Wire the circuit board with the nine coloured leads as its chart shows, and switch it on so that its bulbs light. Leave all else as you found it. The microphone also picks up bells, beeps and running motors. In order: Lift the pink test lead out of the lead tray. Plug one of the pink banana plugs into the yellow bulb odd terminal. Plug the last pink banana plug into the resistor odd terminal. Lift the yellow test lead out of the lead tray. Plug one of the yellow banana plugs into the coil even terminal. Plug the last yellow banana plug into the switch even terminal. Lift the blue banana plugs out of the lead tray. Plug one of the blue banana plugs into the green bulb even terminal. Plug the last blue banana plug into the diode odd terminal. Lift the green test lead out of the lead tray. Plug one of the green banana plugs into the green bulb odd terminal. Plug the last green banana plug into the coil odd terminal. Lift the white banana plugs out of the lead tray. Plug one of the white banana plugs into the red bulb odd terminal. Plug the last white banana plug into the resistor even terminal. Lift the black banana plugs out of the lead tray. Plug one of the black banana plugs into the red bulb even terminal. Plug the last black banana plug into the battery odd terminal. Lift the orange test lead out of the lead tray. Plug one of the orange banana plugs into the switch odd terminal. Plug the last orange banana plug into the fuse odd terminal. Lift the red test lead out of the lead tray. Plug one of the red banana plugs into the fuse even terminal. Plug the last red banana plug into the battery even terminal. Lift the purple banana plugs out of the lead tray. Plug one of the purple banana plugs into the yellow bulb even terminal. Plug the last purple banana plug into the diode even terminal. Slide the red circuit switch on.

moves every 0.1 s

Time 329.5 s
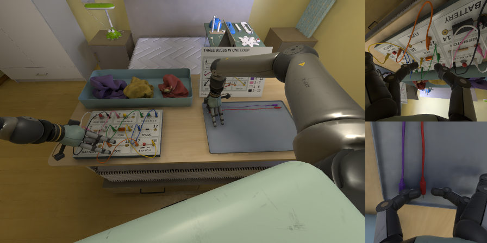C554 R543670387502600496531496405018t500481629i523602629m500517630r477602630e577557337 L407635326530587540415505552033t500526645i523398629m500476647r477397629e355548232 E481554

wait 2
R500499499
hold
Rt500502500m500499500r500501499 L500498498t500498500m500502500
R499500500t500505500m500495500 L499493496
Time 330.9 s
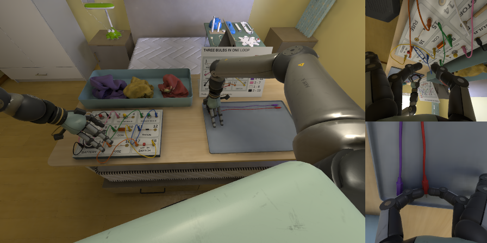C554 R542671386502600496531495405005t500487629i523601630m500510631r477600632e576558337 L414628332544587524451501587017t500519644i523401632m500484645r477401632e359544245 E481554

Ri500494505r500495504 L502500500501502500500t500502501i500497498r500496496
Ri500494505r500497503 L500499498500500500500i500496496r500497498
Rt500503499i500493505r500498501 Li500497497
Lr500497497
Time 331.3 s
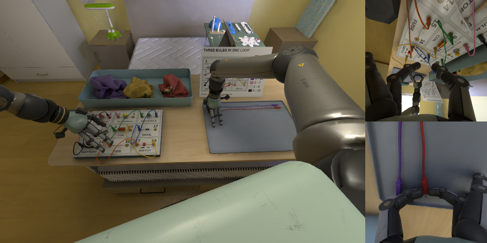C554 R542671386502600496531495405005t500486629i523593637m500509630r477593637e576558337 L415628333545586523453500588022t500521645i523398630m500481646r477399631e359544246 E481554

R500497499i500495503r500497502
R500493499500501501500i500494504r500494504 Lr500499499
R500486499500504502500
R499478498499508503500i500495503m500495497
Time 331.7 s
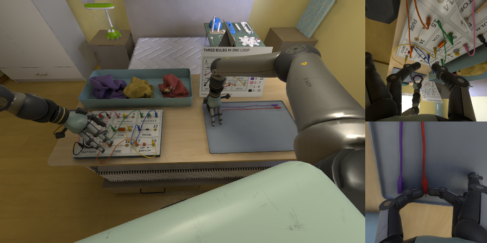C554 R542669386501600496530495405005t500487629i523588640m500509631r477589640e578556336 L415628333545586523453501588022t500521645i523397629m500481646r477398629e359544246 E481554

R496469497497517507500i500498501
R494461496495525510500
R493457495492530512500i500499500
R492455495490533513500
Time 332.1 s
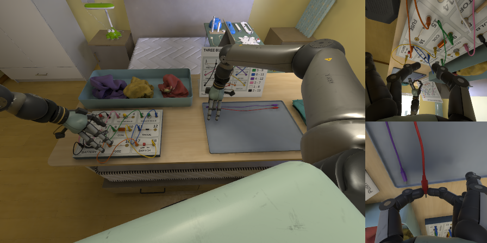C554 R539653385485599491496491400005t500487629i523585642m500509630r477587641e587552333 L415628333545586523453501588022t500521645i523397629m500481646r477397629e359544246 E481554

R492456495488533513500i500498501r500499500
R492455495486533513500
R492456495483531512500
R492456495482530511500r500497501e509495494
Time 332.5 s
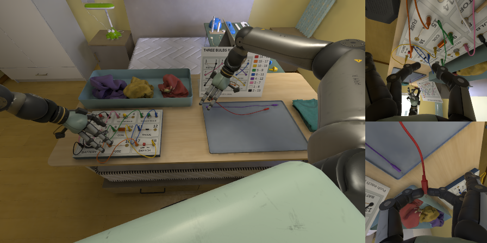C554 R535634383461591485454467418005t500487629i523583643m500509630r477585641e596550329 L415628333545586523453501588022t500521645i523397629m500481646r477397629e359544246 E481554

R491457496481529510500e508490495 Le501497503
R491458495480527510500e507492495
R491458494478526510500e505500496
R490458492476526510500
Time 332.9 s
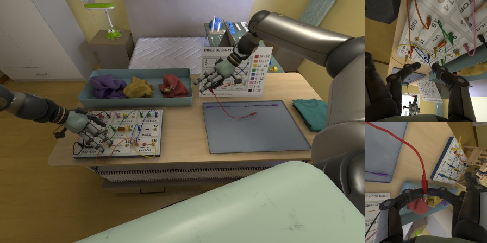C554 R530615381441579481433440456005t500487629i523583643m500509630r477582643e601548326 L415628333545586523453501588022t500521645i523397629m500481646r477397629e359543246 E481554

R486458490474525509500
R482458488472524509500
R480458486471522509500
R479458485470521509500
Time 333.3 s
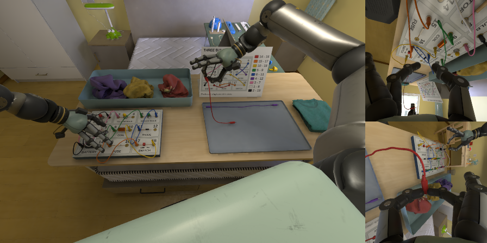C554 R524599378426563478435424503005t500487629i523583643m500509630r477582643e606551322 L415628333544586523453501588022t500521645i523397629m500481646r477397629e359543246 E481554

R479459485469519509500
R479459485468517509500
R479459485466515508500
R478458484465513508500
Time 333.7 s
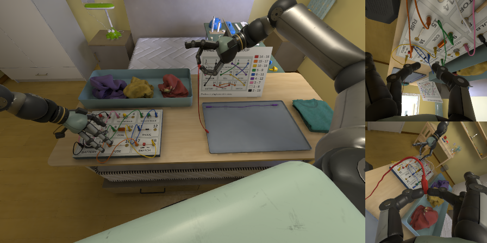C554 R513579371411539475454434559005t500487629i523583643m500509630r477582643e610557319 L415628333544586523453501588022t500521645i523397629m500481646r477397629e359543247 E481554

R478459484465512508500e506520493
R479459485464510508500
R478459485463508508500
R476461485465506508500
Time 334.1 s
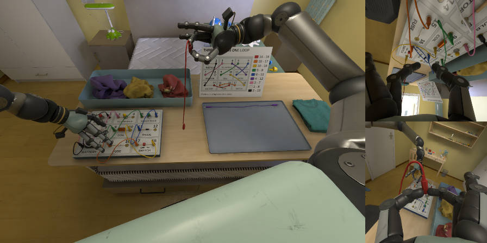C554 R503561365405515475471470591005t500487629i523583643m500509630r477582643e611567316 L415628333544586523453501588022t500521645i523397629m500481646r477397629e359543247 E481554

R470467486471504507500
R462473487479502505500
R452482488488501503500
R446489489
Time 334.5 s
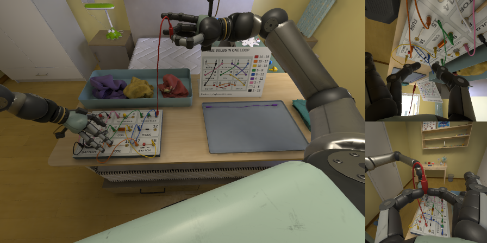C554 R487549360403501476476499597005t500487629i523583643m500509630r477582643e603577320 L415628333544586523453501588022t500521645i523397629m500481646r477397629e359543247 E481554

R442492489499500501500e462505523
R442492489
R442492489
R443493489
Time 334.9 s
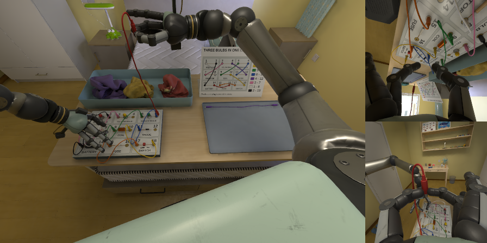C554 R465546357403499475475500597005t500487629i523583643m500509630r477582643e586579329 L415628333544586523453501588022t500521645i523397629m500481646r477397629e359543247 E481554

R445494490
R450494491
R463497493
R478500495
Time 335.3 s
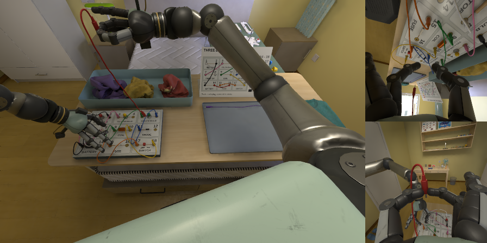C554 R441543353403500475475500597005t500487629i523583643m500509630r477582643e569578334 L415628333545586523453501588022t500521645i523397629m500481646r477397629e360543246 E481554

R492502497
R499503499
R502504499
R502504499
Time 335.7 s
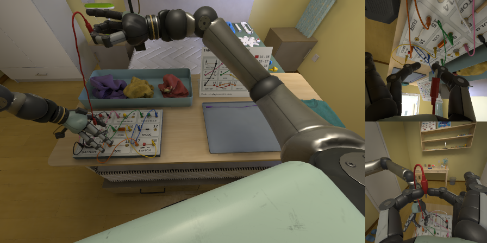C554 R438544353403500476476500597005t500487629i523583643m500509630r477582643e567579335 L415628333545586523453501588022t500521645i523397629m500481646r477397629e359543246 E481554

R501504499
R501504499
R501504499e502499500
R501504499
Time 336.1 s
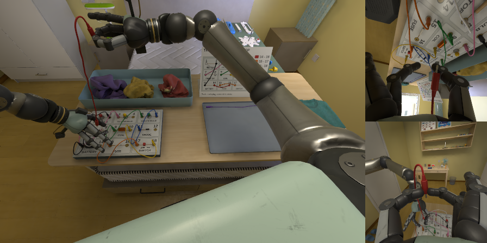C554 R438546353403500476476500597005t500487629i523583643m500509630r477582643e568580334 L415628333545586523453501588022t500521645i523397629m500481646r477397629e360543246 E481554

R502503499
R502503499
R501504499
R501504499
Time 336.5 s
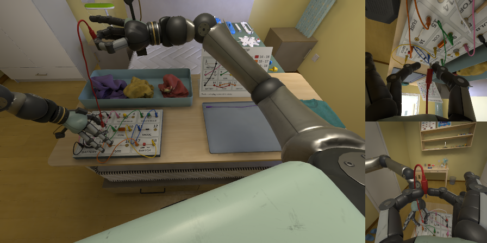C554 R438549353403500476476500597005t500487629i523583643m500509630r477582643e568580334 L415628333545586523453501588022t500521645i523397629m500481646r477397629e359543246 E481554

R501502499
R501501499
hold
hold
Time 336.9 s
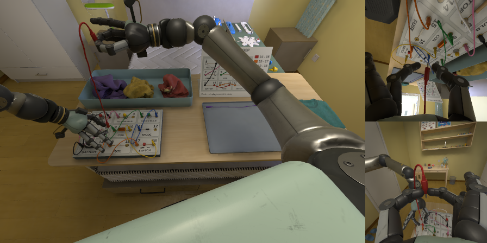C554 R438550353403500476476500597005t500487629i523583643m500509630r477582643e568581334 L415628333545586523453501588022t500521645i523397629m500481646r477397629e360543246 E481554

hold
hold
hold
hold
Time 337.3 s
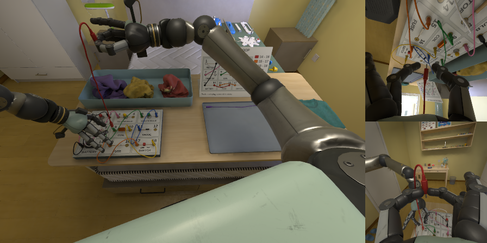C554 R438550353403500476476500597005t500487629i523583643m500509630r477582643e568581334 L415628333545586523453501588022t500521645i523397629m500481646r477397629e360543246 E481554

hold
hold
hold
hold
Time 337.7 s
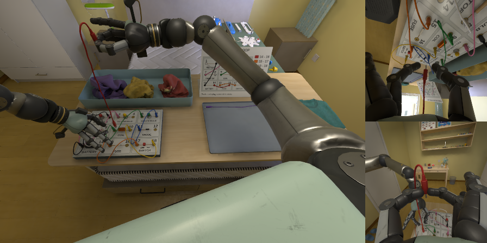C554 R438550353403500476476500597005t500487629i523583643m500509630r477582643e568581334 L415628333545586523453501588022t500521645i523397629m500481646r477397629e360543246 E481554

hold
hold
hold
hold
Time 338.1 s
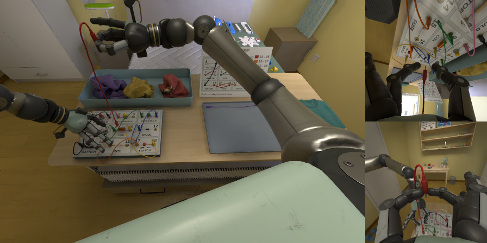C554 R438550353403500476476500597005t500487629i523583643m500509630r477582643e568581334 L415628333545586523453501588022t500521645i523397629m500481646r477397629e360543246 E481554

hold
hold
hold
hold
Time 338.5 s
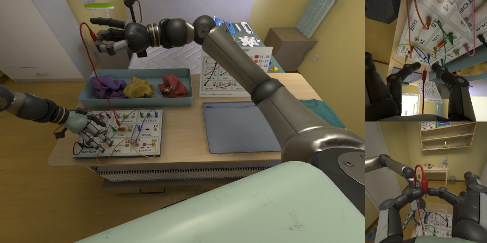C554 R438550353403500476476500597005t500487629i523583643m500509630r477582643e568581334 L415628333545586523453501588022t500521645i523397629m500481646r477397629e360543246 E481554

hold
hold
hold
hold
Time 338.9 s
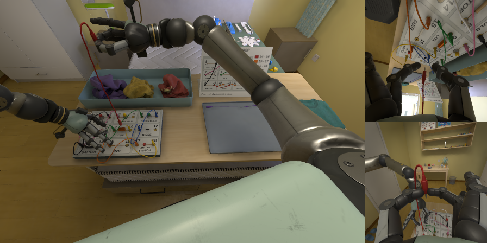C554 R438550353403500476476500597005t500487629i523583643m500509630r477582643e568581334 L415628333545586523453501588022t500521645i523397629m500481646r477397629e360543246 E481554

hold
hold
hold
hold
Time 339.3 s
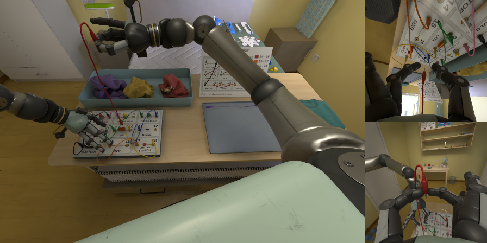C554 R438550353403500476476500597005t500487629i523583643m500509630r477582643e568581334 L415628333545586523453501588022t500521645i523397629m500481646r477397629e360543246 E481554

hold
hold
hold
hold
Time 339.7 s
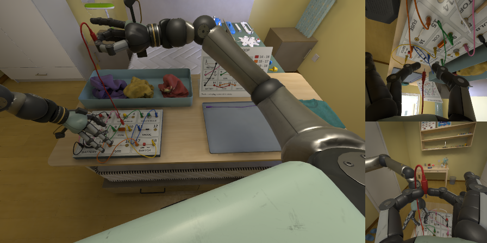C554 R438550353403500476476500597005t500487629i523583643m500509630r477582643e568581334 L415628333545586523453501588022t500521645i523397629m500481646r477397629e360543246 E481554

hold
hold
hold
hold
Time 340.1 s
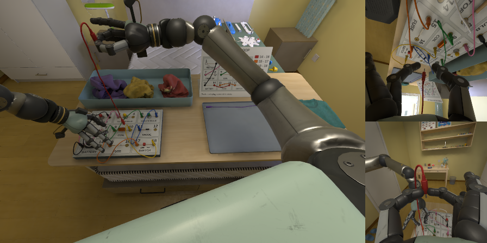C554 R438550353403500476476500597005t500487629i523583643m500509630r477582643e568581334 L415628333545586523453501588022t500521645i523397629m500481646r477397629e360543246 E481554

hold
hold
hold
hold
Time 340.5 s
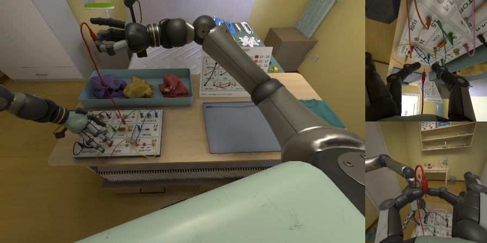C554 R438550353403500476476500597005t500487629i523583643m500509630r477582643e568581334 L415628333545586523453501588022t500521645i523397629m500481646r477397629e360543246 E481554

hold
hold
hold
hold
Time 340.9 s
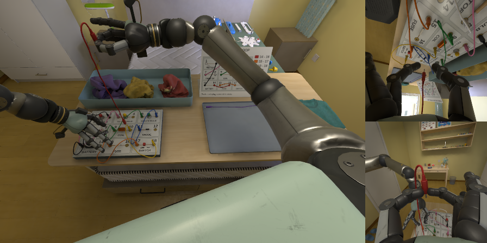C554 R438550353403500476476500597005t500487629i523583643m500509630r477582643e568581334 L415628333545586523453501588022t500521645i523397629m500481646r477397629e360543246 E481554

hold
hold
hold
hold
L506498499499493501500t500503500m500497500
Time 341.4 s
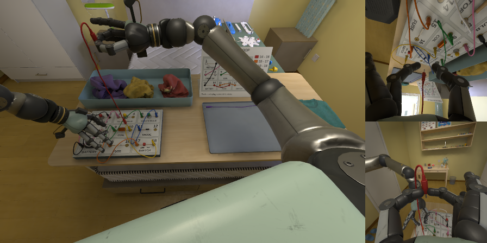C554 R438550353403500476476500597005t500487629i523583643m500509630r477582643e568581334 L415628333545586523453501588022t500521645i523397629m500481646r477397629e360543246 E481554

L512498500498485502500t500505500m500495500
L520497500498476503500
L526496500497469503500
L531496500498463502500t500501500e509496521
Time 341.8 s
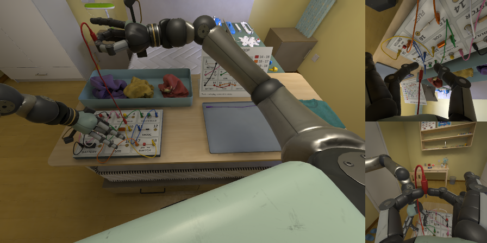C554 R438550353403500476476500597005t500487629i523583643m500509630r477582643e569581334 L422628333532589533426501568031t500525645i523397629m500476646r477397629e360543248 E481554

L532497502500461502500e514494531
L529497505502461500500e520494539
L524498509504465499500
L516499510504473499500
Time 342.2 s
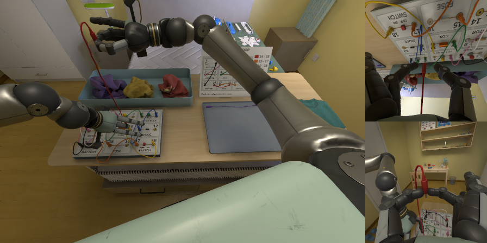C554 R438549353403500476476500597005t500487629i523583643m500509630r477582643e568581334 L433627336508588547402500518032t500526645i523397629m500476646r477397629e368540263 E481554

L509500508503481499500
L504500504502490499500
hold
L499499499500499500500
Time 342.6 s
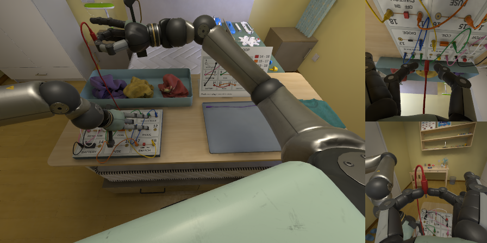C554 R438550353403500476476500597005t500487629i523583643m500509630r477582643e568581333 L435627338501586550400500501032t500526645i523397629m500476646r477397629e372540269 E481554

hold
hold
L501499505500501501500t500498500m500501500
L500499509t500495500m500504500
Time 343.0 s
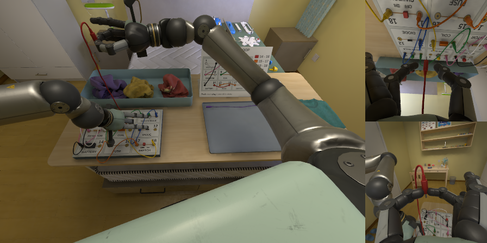C554 R438550353403500476476500597005t500487629i523583643m500509630r477582643e568581334 L435627339500587550400500500032t500526645i523397629m500476646r477397629e373540270 E481554

L500499508
L500499505t500495500m500504500
Lt500495500m500504500
Lt500495500m500504500
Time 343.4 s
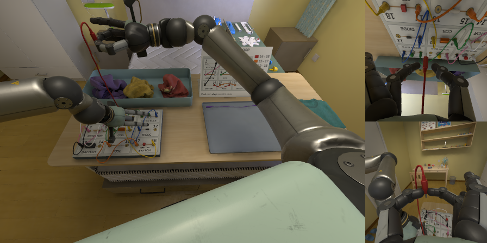C554 R438550353403500476476500597005t500487629i523583643m500509630r477582643e568581334 L435627342500587550400500501023t500521645i523397629m500480646r477397629e374540271 E481554

Lt500495500m500504500
L501499499t500495500m500504500
Lt500495500m500504500
Lt500495500m500504500
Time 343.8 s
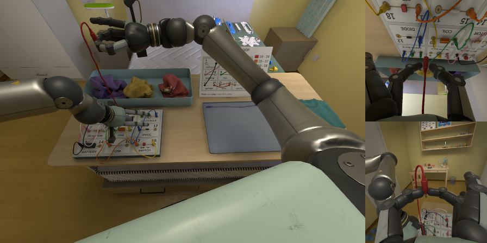C554 R438549353403500476476500597005t500487629i523583643m500509630r477582643e568581334 L435627342500587550400500501011t500514645i523397629m500485646r477397629e374540271 E481554

Lt500495500m500504500
Lt500498500m500502500
Lt500493497i500502502m500513495r500502502
Lt500484492i500506505m500526487r500506505
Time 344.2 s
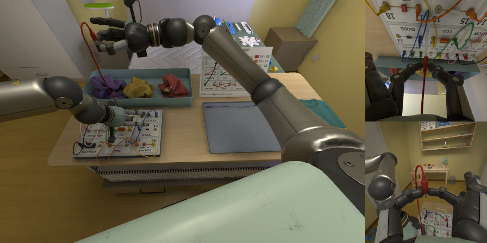C554 R438549353403500476476500597005t500487629i523583643m500509630r477582643e568581334 L435627342500587550400500501007t500512645i523398629m500487647r477398629e374540271 E481554

R500500499 L500499498499501500500t500478487m500534479
R497507501 L498501495499504500500i500506505r500506505
R492517503 L495503490499509499500t500478488i500506505m500533480r500506505
R485531507 L491507483498517498500i500507505r500507505
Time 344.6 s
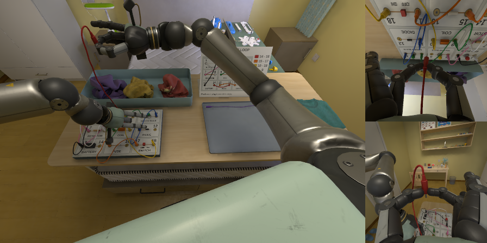C554 R436553354403500476476500597005t500487629i523583643m500509630r477582643e567582333 L434628340504587549400500508004t500510644i523404635m500488646r477404635e371541268 E481554

R479542511 L488511477497524498500i500507505r500507505e475508462
R476548513 L486515474498527497500i500507504r500506504
R476550514 L487519475499527497500i500507504r500506504
R478548513 L491525481500519498500i500507504
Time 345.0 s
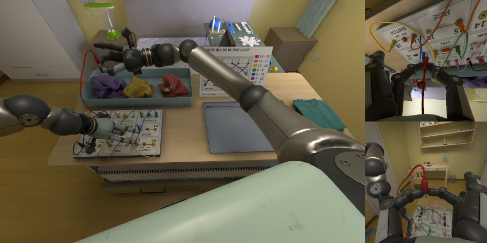C554 R428570359403500475475500597005t500487629i523583643m500509630r477582643e559587332 L430633332522588542408504539004t500510644i523412640m500488646r477411640e361546251 E481554

R479547512e475504498 L496528490500510498500i500507504
R480547513e473502498 L499528495500505499500
R481545513499501500500e470501499 L500524498
R485535509 L501517499
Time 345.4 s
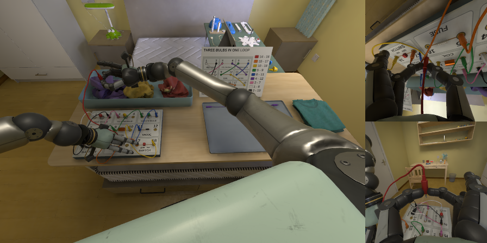C554 R418594365403500475475500597005t500487629i523583643m500509630r477582643e548589331 L428646328530588538415506552004t500510644i523419644m500488646r477415642e360552249 E481554

R490521505 L501509499
R496509502 L501503499
R500502500
hold
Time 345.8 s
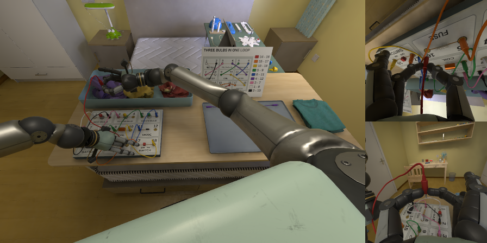C554 R415601367403500476476500597005t500487629i523583643m500509630r477582643e543589331 L428649328530588538415506552004t500510644i523420644m500488646r477415642e360554249 E482554

hold
hold
L501504500499500498500
L502508501498500497500
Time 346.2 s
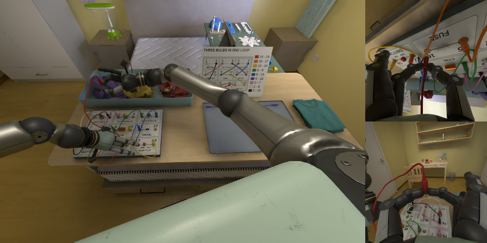C554 R415600367403500476476500597005t500487629i523583643m500509630r477582643e543589331 L428650328531588537415508552004t500510644i523420644m500488646r477415642e360554249 E481554

L502508502
L503505503
L503504503
L503504502
